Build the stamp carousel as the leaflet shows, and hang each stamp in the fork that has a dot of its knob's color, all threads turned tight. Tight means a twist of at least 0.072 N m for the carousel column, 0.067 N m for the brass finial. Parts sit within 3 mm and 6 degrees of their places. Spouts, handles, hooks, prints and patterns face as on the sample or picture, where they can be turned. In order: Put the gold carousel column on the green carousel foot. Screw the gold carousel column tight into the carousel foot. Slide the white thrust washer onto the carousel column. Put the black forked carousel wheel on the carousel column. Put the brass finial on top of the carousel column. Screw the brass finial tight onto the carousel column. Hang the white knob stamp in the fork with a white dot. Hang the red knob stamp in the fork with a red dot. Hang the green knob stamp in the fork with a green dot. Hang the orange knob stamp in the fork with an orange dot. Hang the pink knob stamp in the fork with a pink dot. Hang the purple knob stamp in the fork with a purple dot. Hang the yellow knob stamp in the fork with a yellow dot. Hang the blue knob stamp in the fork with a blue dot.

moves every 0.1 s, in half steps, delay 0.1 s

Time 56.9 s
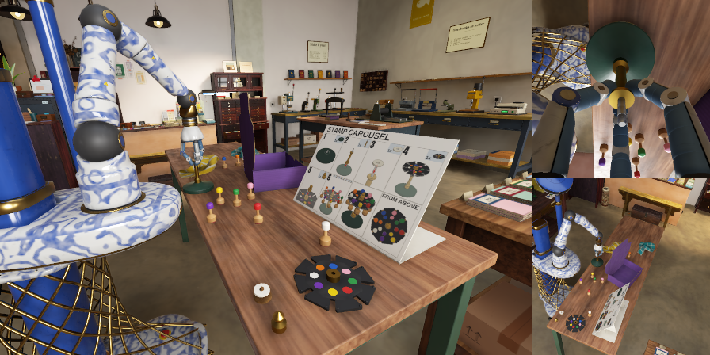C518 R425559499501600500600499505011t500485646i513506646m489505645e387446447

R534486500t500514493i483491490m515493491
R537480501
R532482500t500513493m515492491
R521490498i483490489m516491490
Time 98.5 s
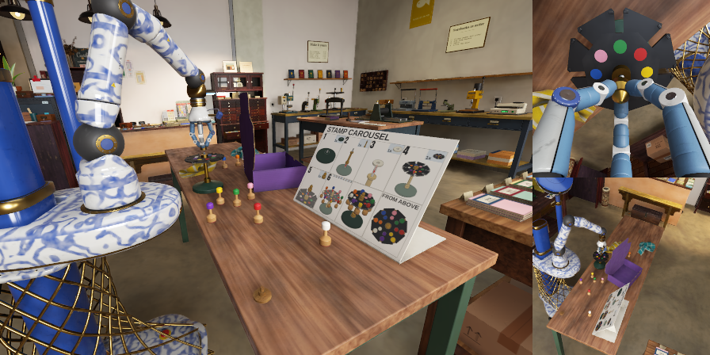C518 R434541500500600500424500435013t500485646i512507646m487507646e405442433

R502500499
hold
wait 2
R499508498
R499514498498500501500
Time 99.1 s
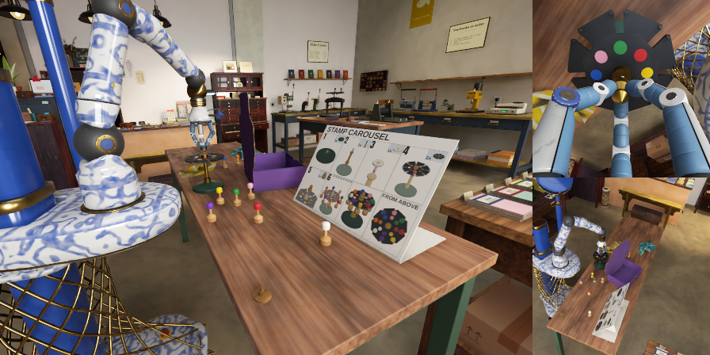C518 R434542500500600500424500435013t500485646i512507646m487507646e405442433

R501516497e498502511
R502512499e497502508
hold
R500502500
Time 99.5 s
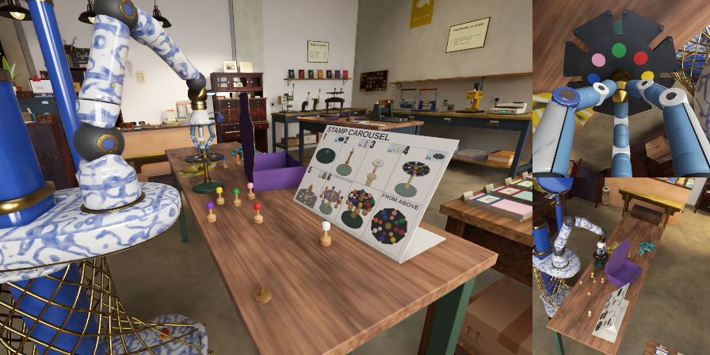C518 R434545499500600499424499435013t500485646i512507646m487507646e405443435

Rt499506497m508495496
Rt499506497i494496497m507496496
hold
R500502500
R500504500
hold
Rt499507497i492495496m509495495
Rt499508496i491494495m510494495
Rt499508496
R500502500500504500500t499508496
R500502500500526500500t499508496m510494494
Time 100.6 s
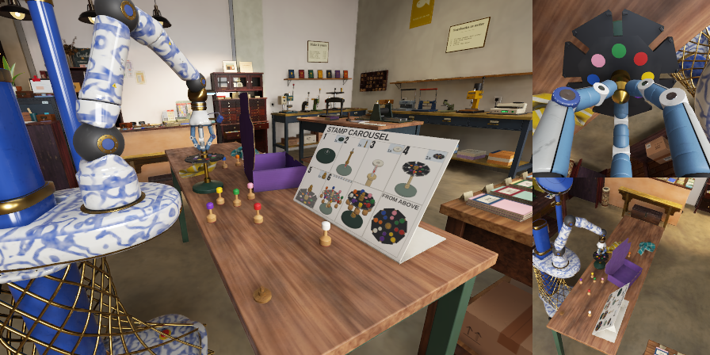C518 R434545499500600499424499435013t500486646i512507646m487507646e406443435

R500504500500552500500t499508496
R500504500500578500500
R500502500500596500500
R500502500500606500500
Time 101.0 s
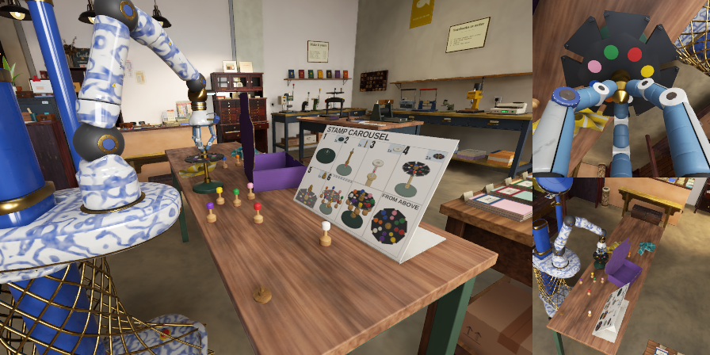C518 R434545499500600500404499472013t500486646i512507646m487507646e405443435

R500504500500608500500
R500504500500608500500
R500502500498608501500
R500502500498608501500
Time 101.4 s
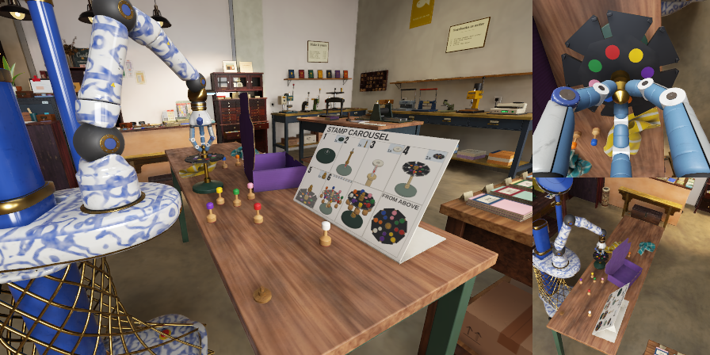C518 R434545499500600500411500546013t500486646i512507646m487507646e403443436

R500504500500606500500
R500502500500606500500
R500502500500608500500
R500504500498608501500
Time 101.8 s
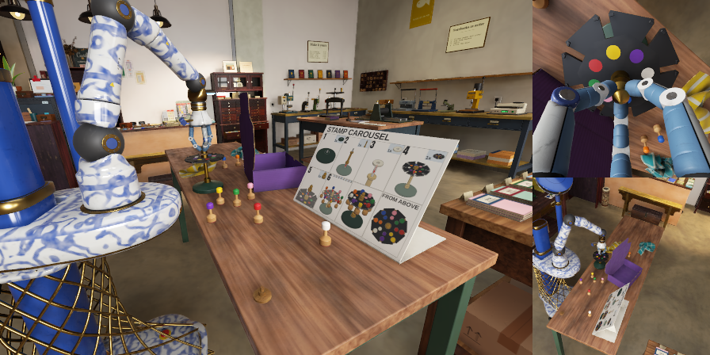C518 R434545500500600500467500594013t500486646i512507646m487507646e402443436

R500502500498606501500
R500502500500606500500
R500504500500606500500e488500507
R500504500501608502500
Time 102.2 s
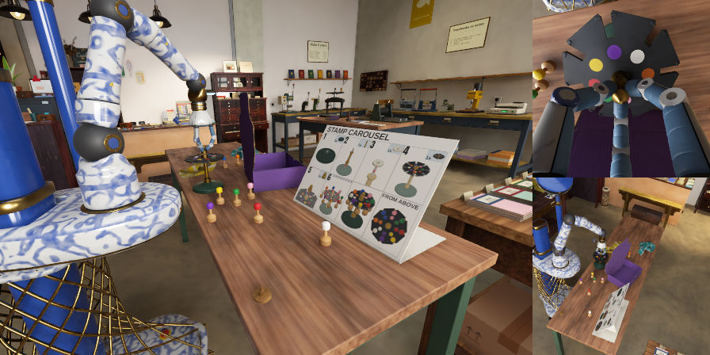C518 R434545500500600501541499591013t500486646i512507646m487507646e401443437

R500504500499608503500
R500502500498606501500
R500502500500606500500
R500504500500606500500
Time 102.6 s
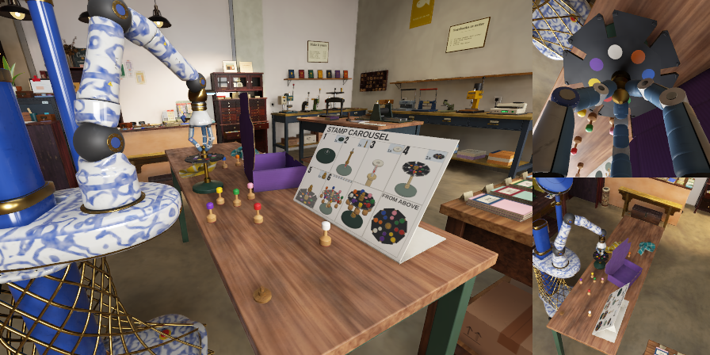C518 R434545500500600500593500538013t500486646i512507646m487507646e399443438

R500504500500608500500
R500504500498608501500
R500504500501606502500
R500504500501606502500
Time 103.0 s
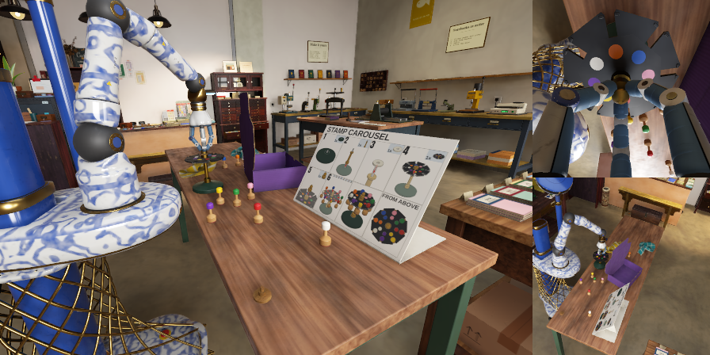C518 R434545500501600500593499463013t500486646i512507646m487507646e398443439

R500504500500608500500e486502509
R500504500500608500500
R500502500500606500500
R502504499500606500500
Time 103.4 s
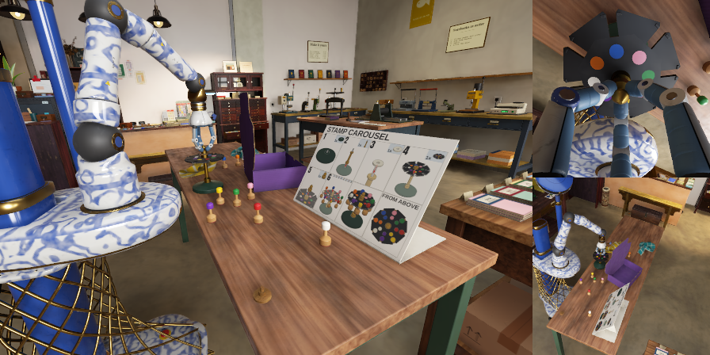C518 R434545499501600500542500409013t500486646i512507646m487507646e395443440

R500504500500604500500
R500504500500590500500
R500504500501572502500
R500504500500542500500
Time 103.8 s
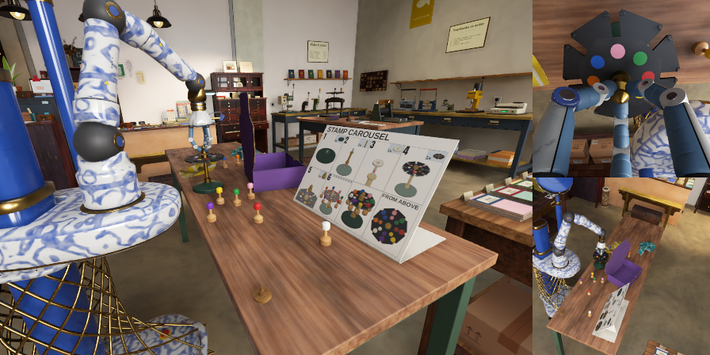C518 R434545499501600500475500403013t500486646i512507646m487507646e394444441

R502502499500516500500
hold
hold
Rt500504498i496497498m505497498
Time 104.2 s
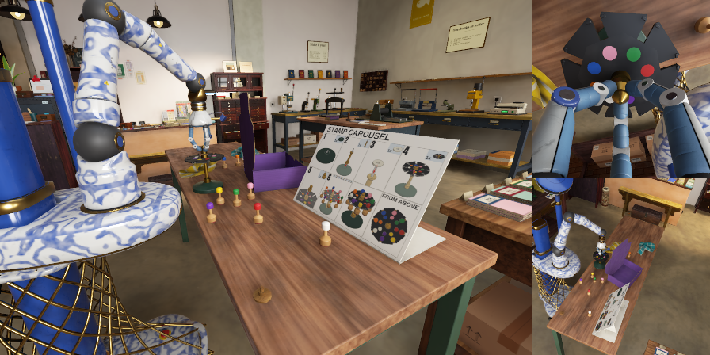C518 R434545499500600500463500407013t500485646i512507646m487507646e394444441

R500502500500498500500t500499500i500499500m501500500
R500502500500494500500i501500500m499501500
R502502499500492500500t500498500i502501500m498501500
R502502499500486500500t500498500i503501500m498501500
R500502500500480500500t500497500i503502500m497502500
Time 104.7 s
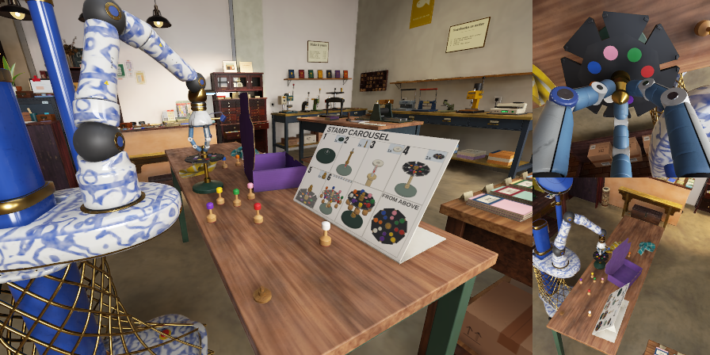C518 R434545499500600500469500405017t500483646i513508646m485508646e394444441

R500504500500466500500t500490500i510506500m491506500
R500506500500452500500t500487500i510506500m489507500
R500506500500438500500t500492501i508504501m493505501
R500506500500426500500m498502501
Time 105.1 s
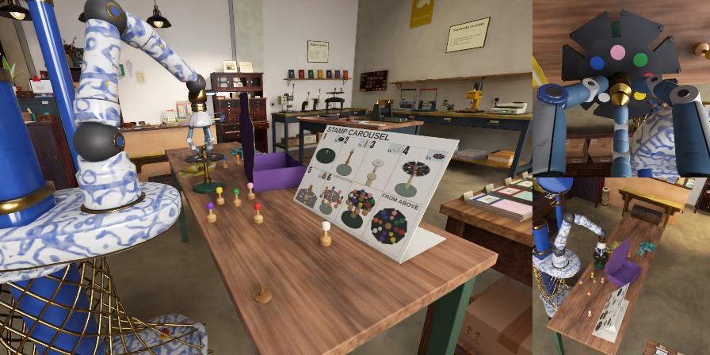C518 R434547499500600499501499400039t500472646i523513646m476514646e395444441

R500506500500410500500
R498506501501398502500t500501500
R500504500501394502500
R500504500502394499500e504500499
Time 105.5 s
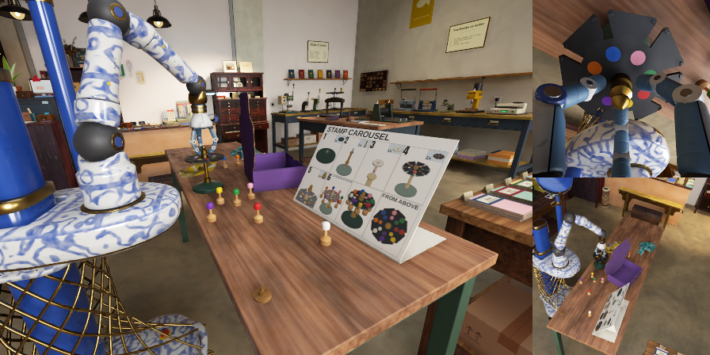C518 R434548500500600500565500424040t500472647i524514647m476514647e397444440

R500504500502392499500
R497502499500392500500
R500500500500394500500
R500498500500392500500
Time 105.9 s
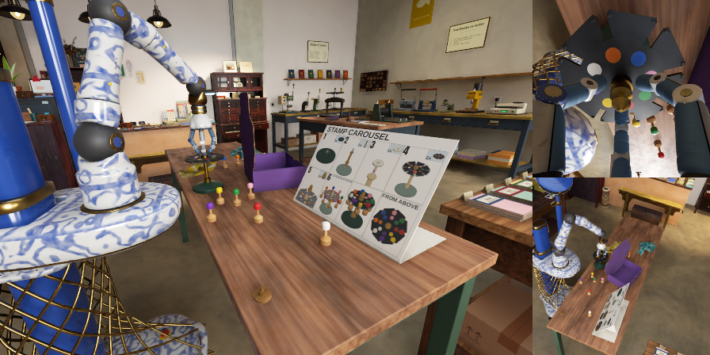C518 R434548500500600500600500491039t500472647i524514647m476514647e398443440

R500498500500392500500
R500500500500392500500
R500500500500392500500
R500500500500394500500
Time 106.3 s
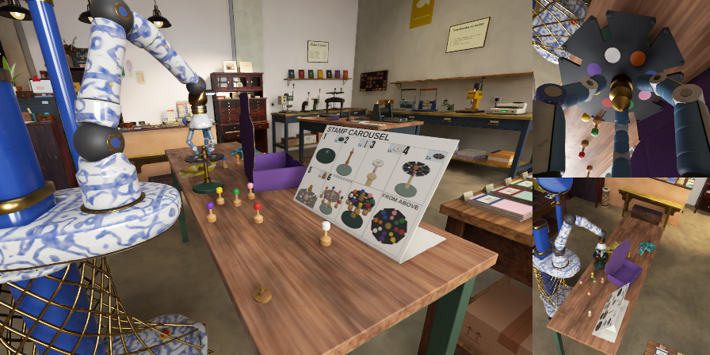C518 R434548500500600500577500563039t500472647i524514647m476514647e401443439

R500500500500394500500
R500500500500392500500
R500498500500392500500
R499498498500392500500
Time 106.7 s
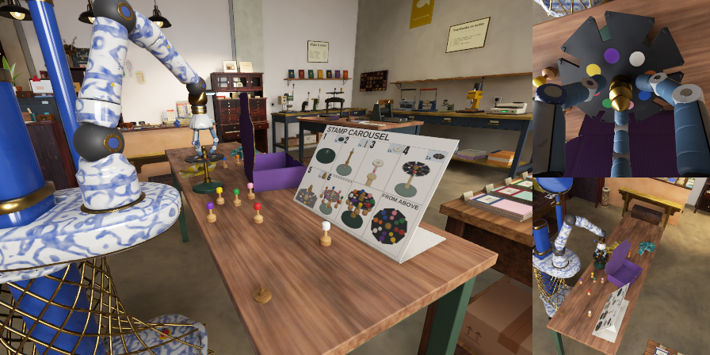C518 R434548500500600500511500599039t500472647i524514647m476514647e403443438

R499500498500392500500
R500500500500394500500t500503500i497499500m502498500e502500499
R500500500500394500500t500503499i496498499m503498499
R500500500502392499500t500507498i491495497m508495497
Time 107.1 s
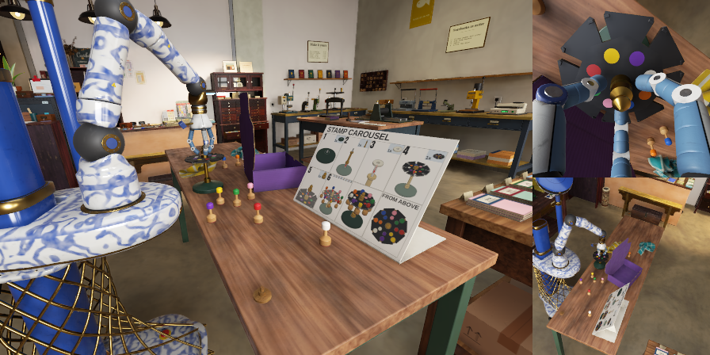C518 R434548500500600500439500579035t500474647i522513647m478513646e404443437

R502500499502392499500t500501499i498499499m501499499
R502498499500396500500t500503499i496498498m504498499
R500500500500410500500t500498501i503502501m497502502
R500500500500428500500t500500501i500500501m499501501
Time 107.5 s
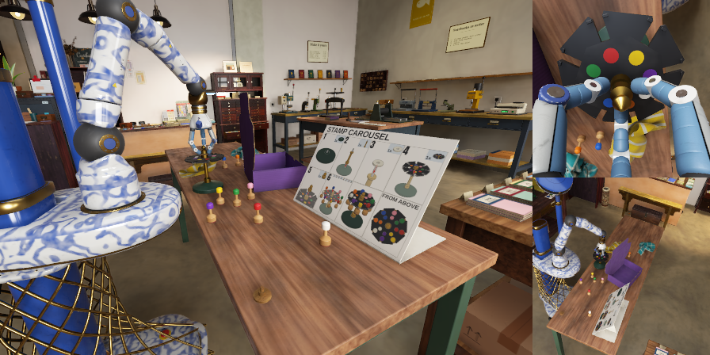C518 R434548500500600500402500518028t500477645i518511645m481511645e406443436

R499500498500452500500t500502501i499499501m502499501
R500500500500476500500t500504501i498498501
Rt500504500i497498500
R500498500500508500500t500505500i497498500m504498500
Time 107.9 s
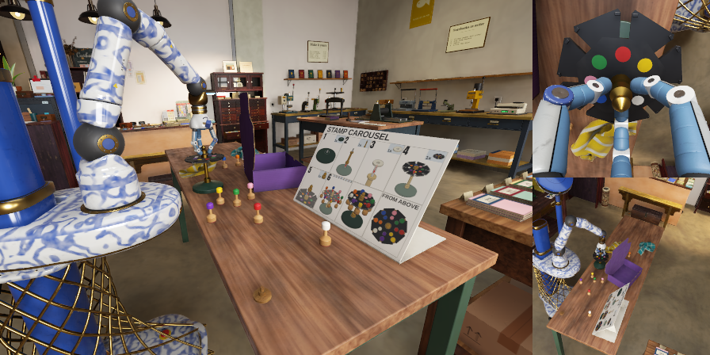C518 R434548500500600500400500496024t500480647i517510646m483510646e406444436

R499498498500532500500t500502499i498499499m502499499
R500500500500556500500t500505498i494496497m506496497
R500500500500580500500t500508496i490495495m509494495
R500500500500596500500i490495495m509494495
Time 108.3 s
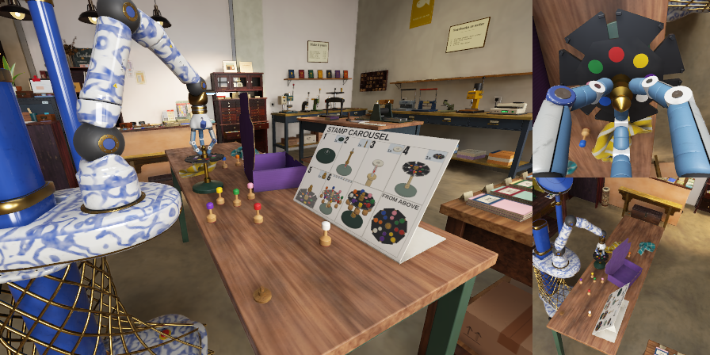C518 R434548500500600500405500532021t500481646i516509646m484509646e406443436

R500498500500606500500
R500498500500608500500m509495496
R500498500500608500500
R500498500500608500500
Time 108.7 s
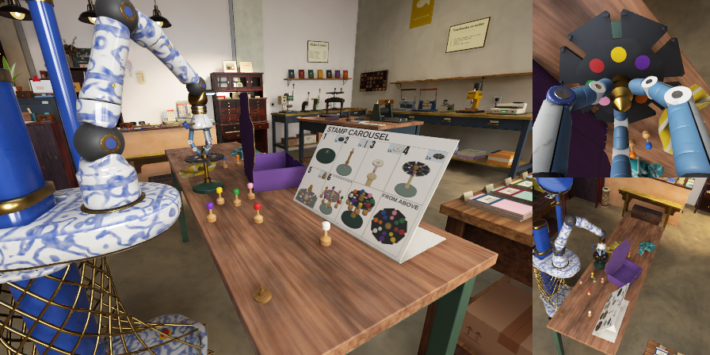C518 R434548500500600500454500589020t500482646i516509646m484509646e404443437

R500498500498606501500
R500498500498606501500e486500508
R500500500500608500500
R500498500500608500500
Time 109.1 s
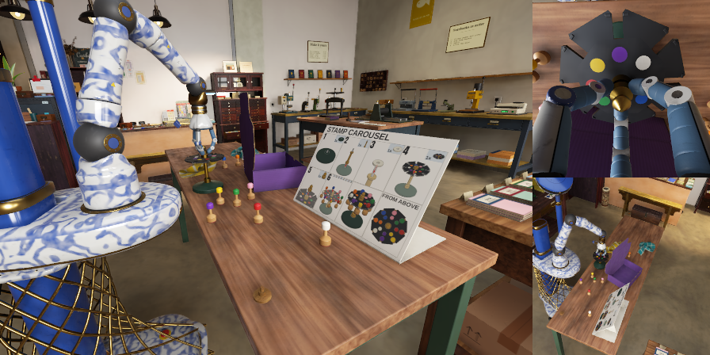C518 R434548500500600500528500596020t500482646i516509646m485509646e402443438

R500498500501608502500
R500500500500606500500
R500498500500606500500
R500498500500608500500
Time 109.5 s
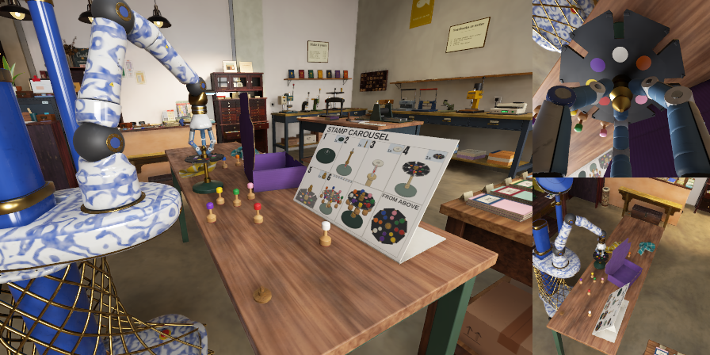C518 R434548500500600500587500549020t500482646i516509646m484509646e400444439

R500500500500608500500i491494496m509496496
R500500500500608500500
R500498500500606500500
R500498500500606500500
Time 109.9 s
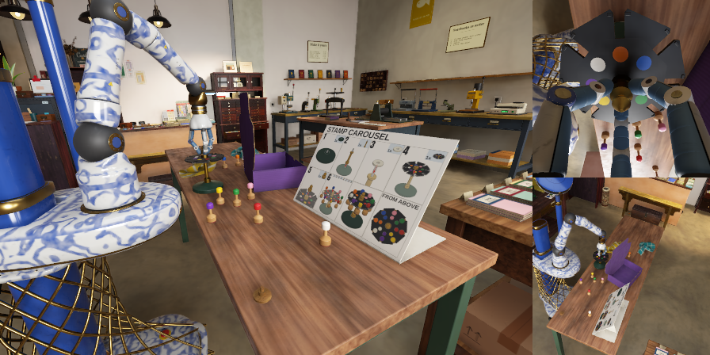C518 R434548500500600500597500474020t500482646i516509646m485509646e399444440

R502500499500608500500
R502500499500608500500e484502508
R500498500500608500500
R500498500500608500500
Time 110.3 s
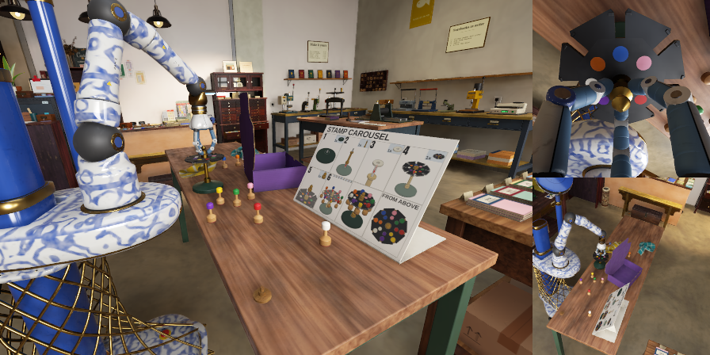C518 R434548500500600500551500414020t500481646i516508646m485509646e396444441

R500500500500606500500
R502500499500604500500
R502498499500590500500
R502498499500572500500
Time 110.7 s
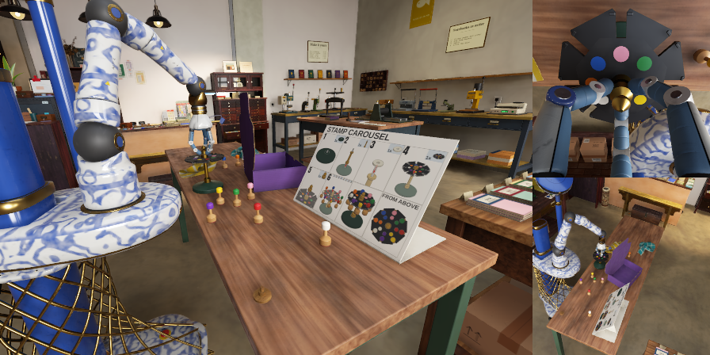C518 R434549500500600500481500402020t500481646i516508646m484509646e394444442

R500500500500542500500
hold
hold
hold
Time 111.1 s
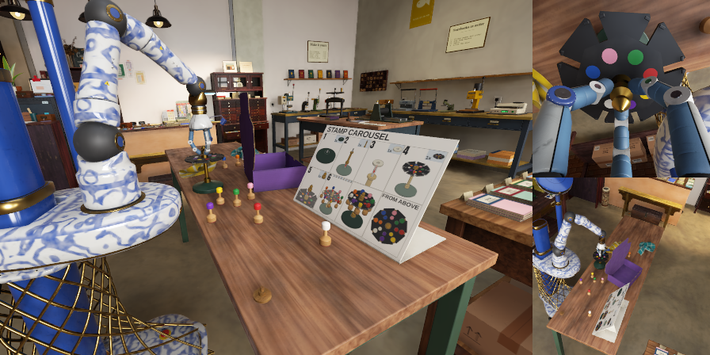C518 R434549500500600500463500407020t500481646i516508646m484509646e393444443

R502498499500496500500t500504498i495497498m504498498
R502498499500494500500t500499500i499500500m501500500
R500500500500486500500i501500500m499500500
R500500500500474500500t500498500i502501500m499501500
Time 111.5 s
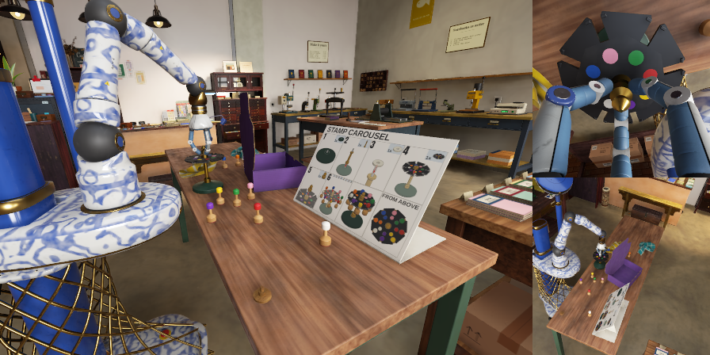C518 R434548500500600500468500405023t500480646i516509647m483510646e393444443

R500500500500450500500t500498500i502501500m499501500
R500500500500428500500t500497500i503501500m498502500
R500500500500408500500m498502500
R500498500500396500500
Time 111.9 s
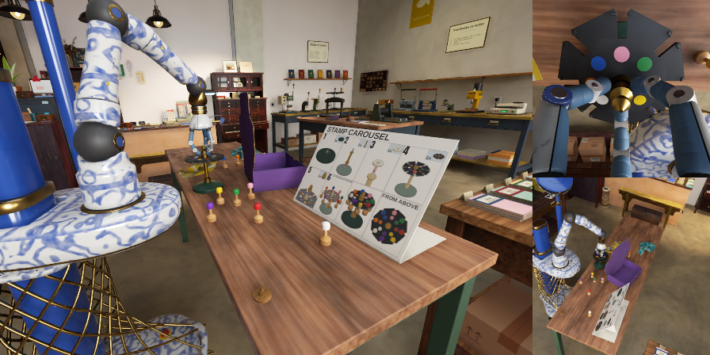C518 R434549500500600500515500401028t500477646i519510646m481511646e395444442

R499498498500390500500t500499500i502501500m498501500
R499500498500388500500t500499500i502502500
R500500500500388500500
R500500500500388500500
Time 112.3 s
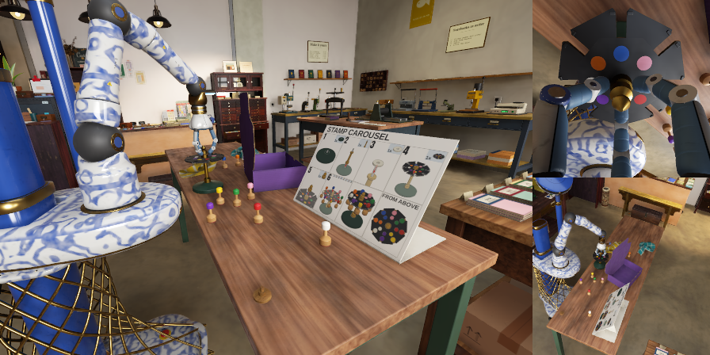C518 R434549500500600500581500442032t500476647i521512647m479512646e398444440

R502500499500388500500
R502500499500390500500
R500498500501390502500e503498497
R500498500501388502500
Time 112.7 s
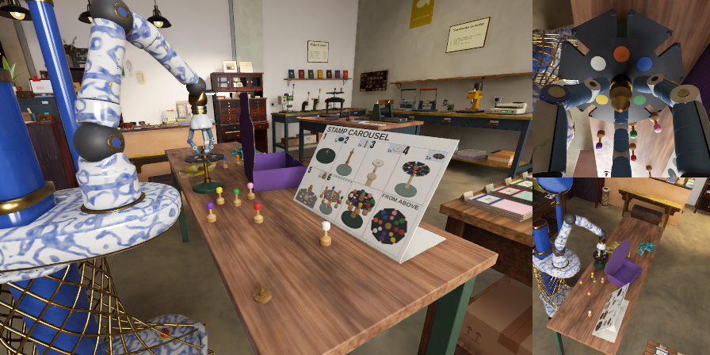C518 R434548500500600500598500518033t500476647i521512647m479512646e400444439

R500500500500388500500
R500500500502388499500
R499500498502388499500
R499498498500388500500
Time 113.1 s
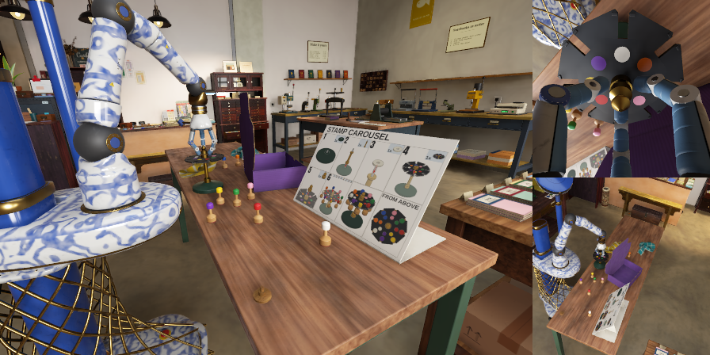C518 R434549499500600500555500583033t500476647i521512647m479512646e401443438

R500500500500388500500
R501500502500388500500
R500500500500388500500
R500498500500388500500
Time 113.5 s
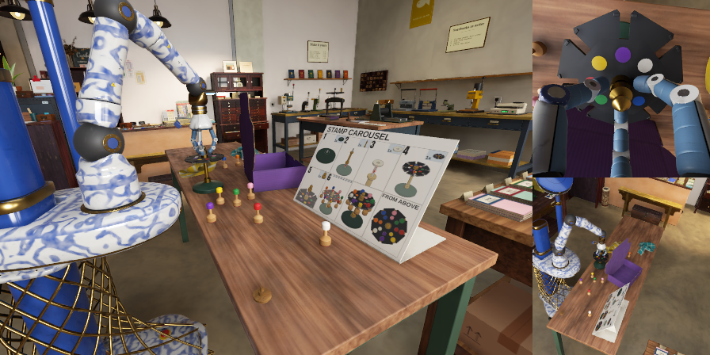C518 R434549500500600500478500598033t500476647i521512647m479512646e403443437

R500500500500388500500
R500500500502390499500
R500500500502390499500
R499498498500390500500e501500497
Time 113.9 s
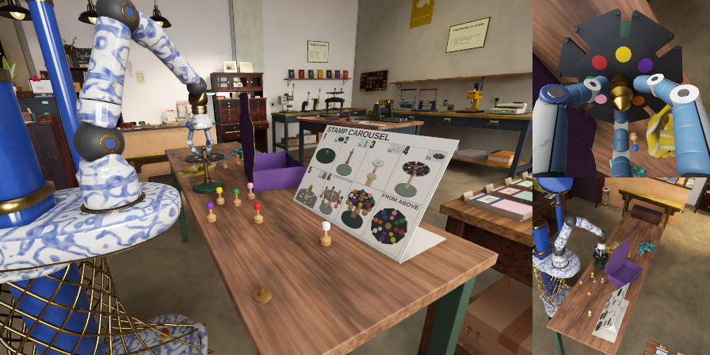C518 R434549500500600500415500552033t500476647i521512647m479512646e405443436

R500500500499404498500
R498500501500424500500t500503500i498499500m502499500
R500500500500452500500t500505500i496498500m504498500
R500498500500476500500t500505500
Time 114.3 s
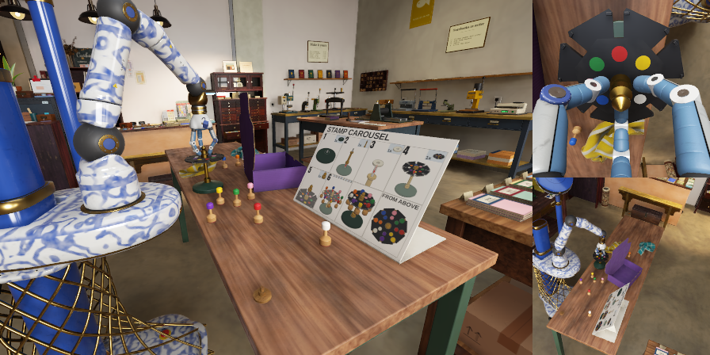C518 R434549500500600500400500499029t500478647i520512647m481511646e406444436

Rt500505500i496498500m504498500
R499500498500508500500i496497500m504498500
R501500497500532500500t500503499i497498499m503498499
R500500500500556500500t500505497i493496496m506496496
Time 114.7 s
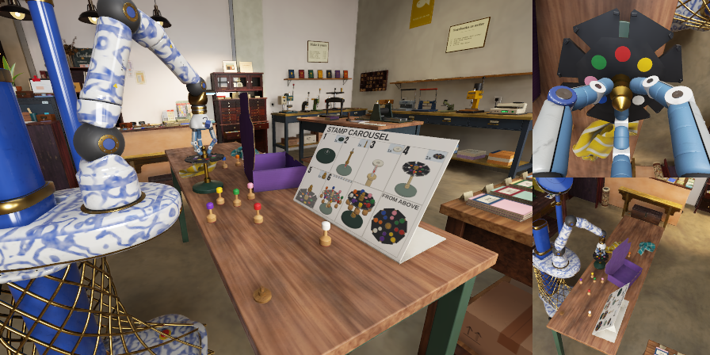C518 R434548500500600500400500505022t500481647i517510647m484510647e406444436

R500500500500580500500t500508495i490494494m510494494
R500500500500598500500t500508496m509494495
R500498500500606500500i492495496
R500498500500606500500
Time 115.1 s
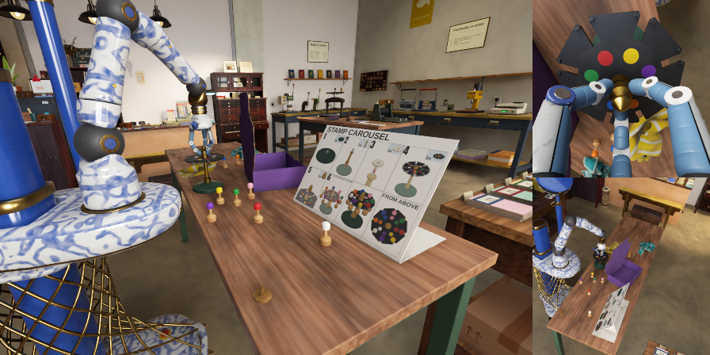C518 R434549500500600500424500565020t500482646i516509646m485509646e404444437

R500498500500606500500
R499498498500608500500
R499498498500608500500
R500498500500608500500
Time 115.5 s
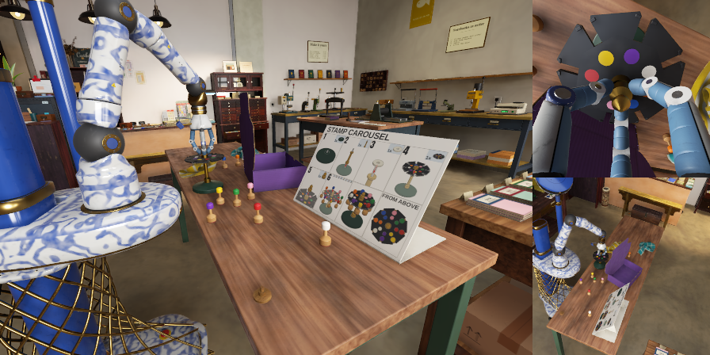C518 R434549500500600500490500600020t500482646i515509646m485509646e403443437

R500498500501608502500
R500498500501606502500
R500498500500606500500
R500500500500608500500e486500508
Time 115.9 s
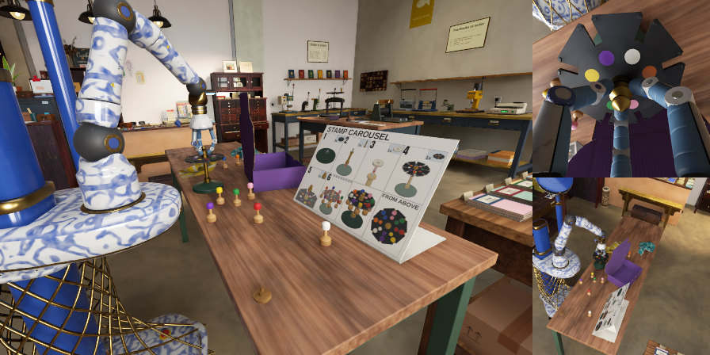C518 R434549500500600500562500578020t500482646i516509646m485509646e402443438

R500500500500608500500
R500498500500606500500
R500498500500606500500
R500500500500608500500
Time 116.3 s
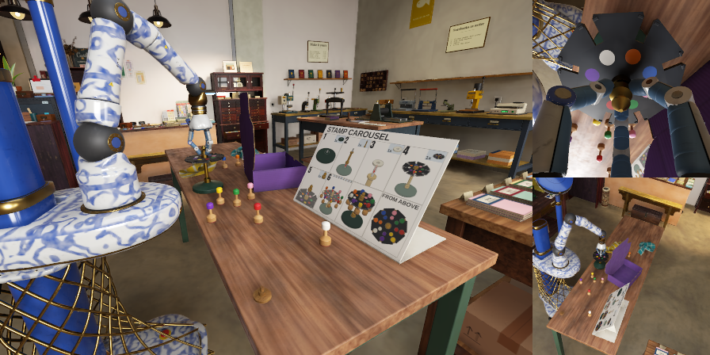C518 R434549500500600500599500513020t500482646i516509646m485509646e399444440

R500500500500608500500
R500498500500608500500
R500498500500608500500
R500500500500606500500
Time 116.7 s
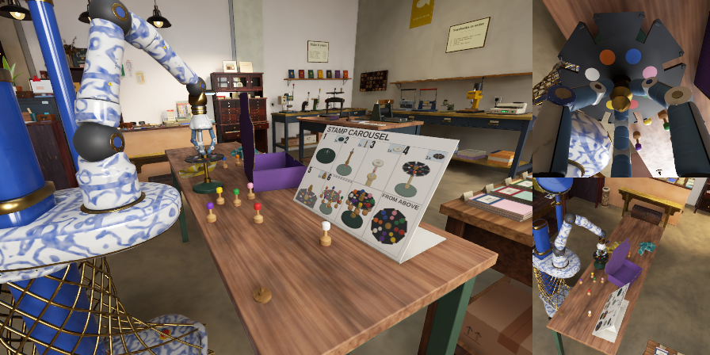C518 R434549500500600500579500439020t500482646i515509646m485509646e397444441

R500500500500606500500i493494496m508493496
R500498500500608500500
R500498500500608500500e484502508
R500500500500604500500
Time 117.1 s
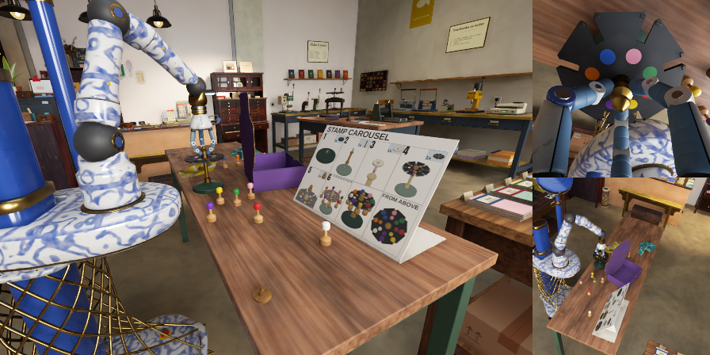C518 R434549500500600500515500401020t500482646i516509646m484509646e395444442

R500500500500590500500
R502498499500572500500
R502498499500542500500
hold
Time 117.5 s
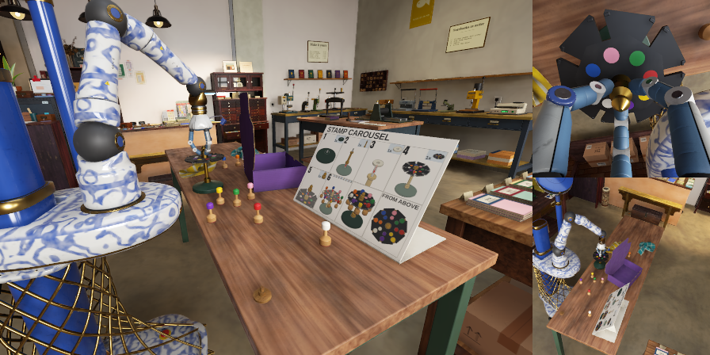C518 R434549500500600500464500407020t500482646i516509646m484509646e393444443

hold
hold
R500500500500498500500t500504499i496497498m504497498
R500500500500494500500t500499500i500499500m501500500
R500498500500486500500i501500500m499500500
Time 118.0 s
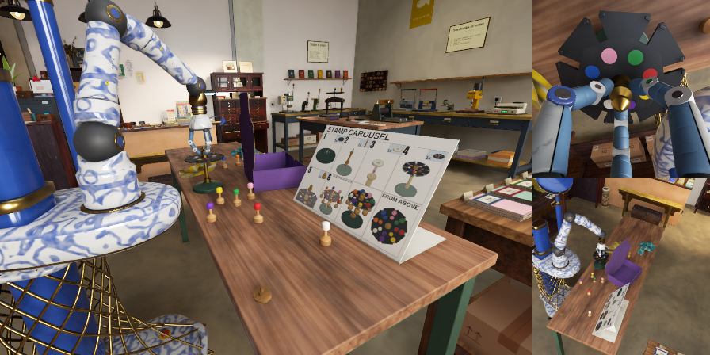C518 R434549499500600500465500406021t500481646i516510646m484509646e393444443

R500500500500474500500t500499500i502501500m499501500
R502500499500450500500t500498500i502501500m498501500
R502500499500428500500t500497500i502501500m498501500
R500498500500408500500i502501500m498501500
